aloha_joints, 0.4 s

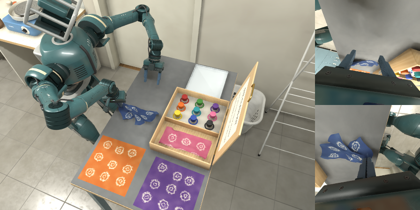R joints 115 34 -120 131 -83 51 -18, 310 -61 84, -1 25 -97, -95 -31 -7, 2. L joints 80 63 -87 117 -80 63 -35, 402 162 78, 2 -48 -88, 100 7 -1, 68. Torso joints 351. Base. Camera 845 -687 1091, -27 55 -79, 92 39 -5
[1.390, 1.091, -1.512, 2.045, -1.397, 1.103, -0.616, 0.61, 2.002, 0.585, -2.089, 2.288, -1.449, 0.892, -0.319, 0.02, 0.351, 0.000, 0.000, 0.000]

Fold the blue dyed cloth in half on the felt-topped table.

[1.390, 1.091, -1.512, 2.045, -1.398, 1.104, -0.616, 0.61, 1.976, 0.627, -2.013, 2.281, -1.417, 0.809, -0.349, 0.00, 0.351, 0.000, 0.000, 0.000]
